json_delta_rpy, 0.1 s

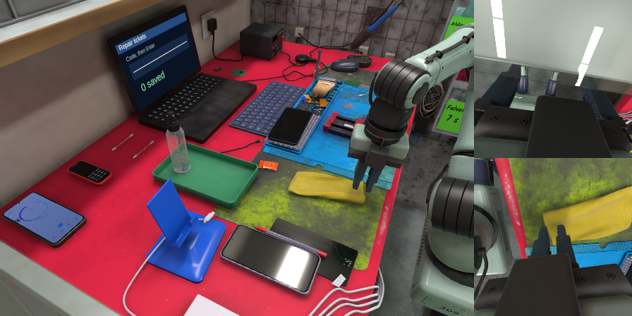R -42 -360 42, 1 -5 -100, 16 -99 5, 15. L 361 -41 97, 0 0 -100, 0 -100 0, 94. Camera 509 -347 522, -67 -37 -64, -47 88 -2

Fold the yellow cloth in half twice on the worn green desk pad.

{"right": {"position": {"x": -0.5, "y": 0.9, "z": -5.9}, "grip": 0.33}}
